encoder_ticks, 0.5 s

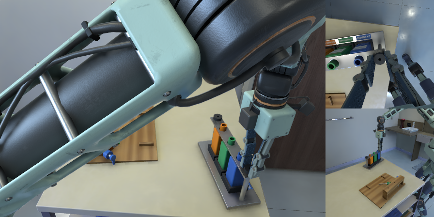R joints 43 49 49 91 -41 59 -136, 562 -105 140, 0 0 -100, -45 -89 0, 24. Torso joints 382. Base. Camera 84 -286 623, 58 58 -57, 72 -70 2
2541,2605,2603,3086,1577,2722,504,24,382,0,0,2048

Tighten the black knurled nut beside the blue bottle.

2461,2553,2468,3083,1699,2676,1020,22,382,0,0,2048
